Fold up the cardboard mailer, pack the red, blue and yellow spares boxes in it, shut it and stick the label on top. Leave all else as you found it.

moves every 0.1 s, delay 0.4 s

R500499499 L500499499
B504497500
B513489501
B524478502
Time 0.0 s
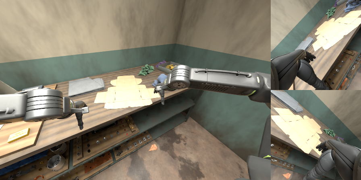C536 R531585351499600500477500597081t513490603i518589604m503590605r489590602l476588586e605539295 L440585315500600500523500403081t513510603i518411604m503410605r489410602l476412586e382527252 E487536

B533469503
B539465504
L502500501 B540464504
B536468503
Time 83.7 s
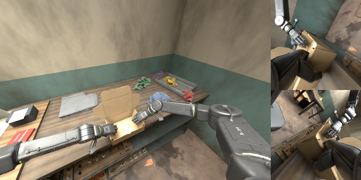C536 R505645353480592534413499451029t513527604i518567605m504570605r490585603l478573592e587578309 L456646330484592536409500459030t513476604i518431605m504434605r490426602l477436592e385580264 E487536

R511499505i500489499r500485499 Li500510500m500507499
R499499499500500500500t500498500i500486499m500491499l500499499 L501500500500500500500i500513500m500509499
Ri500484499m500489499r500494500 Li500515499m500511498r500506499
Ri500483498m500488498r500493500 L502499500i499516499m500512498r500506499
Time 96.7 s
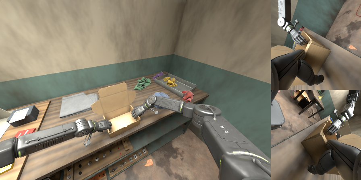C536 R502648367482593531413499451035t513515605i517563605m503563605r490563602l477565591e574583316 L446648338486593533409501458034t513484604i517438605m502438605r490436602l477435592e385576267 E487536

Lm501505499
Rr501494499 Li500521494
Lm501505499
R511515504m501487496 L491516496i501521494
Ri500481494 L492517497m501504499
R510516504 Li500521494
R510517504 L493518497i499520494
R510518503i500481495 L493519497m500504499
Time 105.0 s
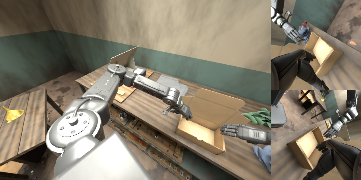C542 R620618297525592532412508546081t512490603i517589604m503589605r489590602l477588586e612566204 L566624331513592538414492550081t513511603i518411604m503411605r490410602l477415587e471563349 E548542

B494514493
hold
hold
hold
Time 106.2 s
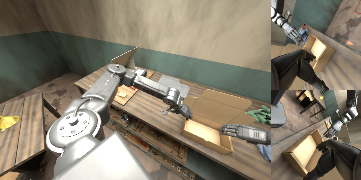C542 R620618297525592532412508546081t512490603i517589604m503590605r489590602l477588586e612566204 L566624331514592538414492550081t513511603i518411604m503411605r490410602l477415587e472563349 E548542

Lt499505498i501493497m501489498r498489496l498495497
Lt499509496i501494497m501487496r498487495l498496498
Lt499508497i501494498m500488497r498487494l498496497
Li501494497m500492497r499492495l498495497
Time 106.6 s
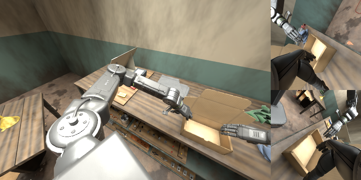C542 R620618297525592532412508546081t512490603i517589604m503590605r489590602l477588586e612566204 L566624331513592538414492550081t513511603i518411604m503411605r490410602l477415587e471563349 E548542

Lm500495499l499495497
Li500492496m500496499
Li500491495l499497498
hold
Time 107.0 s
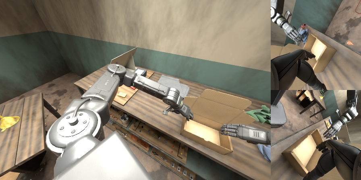C542 R620618297525592532412508546081t512490603i517589604m503590605r489590602l477588586e612566204 L566624331513592538414492550081t512518600i519406602m503397602r488396597l475411585e471563349 E548542

hold
L482498510498493499500
L464496522497485498500
L452495531496480498500
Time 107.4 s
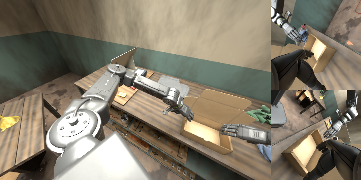C542 R620618297525592532412508546081t512490603i517589604m503590605r489590602l477588586e612566204 L566624331513592538414492550081t512519600i519395596m503392601r487393594l474406582e471563349 E548542

L448494536495478498500
L450494538495478498500
L451494540495477498500
L452494543495477498500
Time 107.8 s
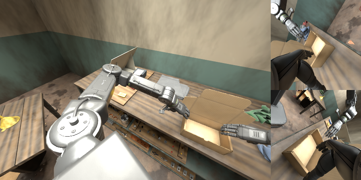C542 R620619297524592532412507546081t512490603i517589604m503590605r489590602l477588586e612566204 L559623335511592537409495541081t512519600i519395596m503392601r487393594l474406581e465564349 E548542

L452494545495478498500
L453495546496478498500
L453494547496479498500
L455494548496479498500
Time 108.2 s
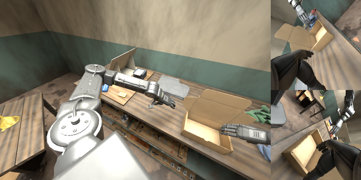C542 R620618297525592532412508546081t512490603i517589604m503590605r489590602l477588586e612566204 L540621350504594533401500512081t512519600i519395596m503392601r487393594l474406581e442562346 E548542

L457494550496480498500
L460494552496480498500
L463494555496480498500
L467494557496480498500
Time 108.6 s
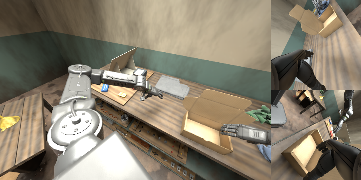C542 R620618297525592532412508546081t512490603i517589604m503590605r489590602l477588586e612566204 L524619366499596527401502487081t512519600i519395596m503392601r487393594l474406581e429560340 E548542

L470495558496481499500
L474494560497481499500
L476495561497481499500e516499510
L479494562497482498500e523499513
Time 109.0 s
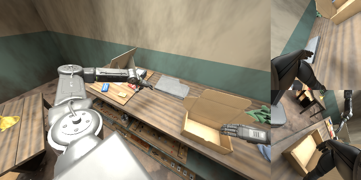C542 R620618297525592532412508546081t512490603i517589604m503590605r489590602l477588586e612566204 L512618382496597522406503467081t512519600i519395596m503392601r487393594l474406581e425559338 E548542

L481494563497482498500
L484494564498483498500
L486495561498484499500
L491496542499489499500
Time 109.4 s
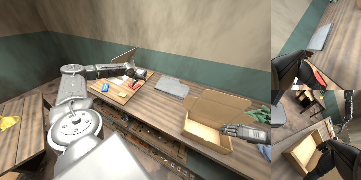C542 R621619297525592532412508546081t512490603i517589604m503590605r489590602l477588586e612566204 L503617403493599515416503446081t512519600i519395596m503392601r487393594l474406581e427559339 E548542

L496497521500494500500
hold
hold
hold
